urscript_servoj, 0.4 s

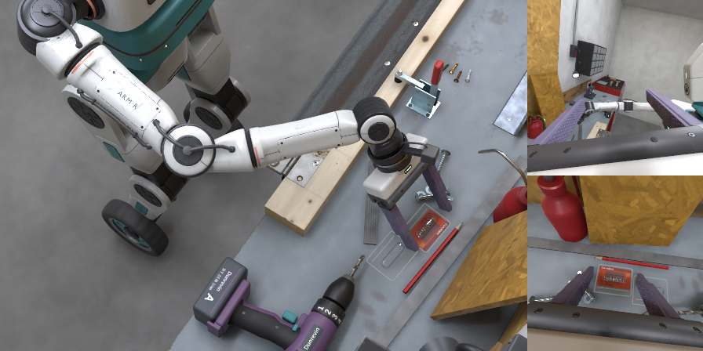R joints 71 8 -68 58 -144 74 55, 714 -83 24, 57 -7 -82, -12 -99 0, 89. L joints 56 52 7 97 -49 88 -2, 401 242 472, 18 -98 -7, -91 -19 37, 128. Torso joints 388. Camera 811 -697 1450, -25 34 -91, 83 56 -2
servoj([1.2386, 0.1399, -1.1955, 1.0166, -2.5123, 1.2955, 0.9639]) # right
rq_move(78) # right
servoj([0.9775, 0.8992, 0.1165, 1.6894, -0.8578, 1.5401, -0.0420]) # left
rq_move(0) # left
set_torso([0.388])

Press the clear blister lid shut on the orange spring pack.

servoj([1.2874, 0.1824, -1.1717, 1.1548, -2.4782, 1.4210, 0.9884]) # right
rq_move(76) # right
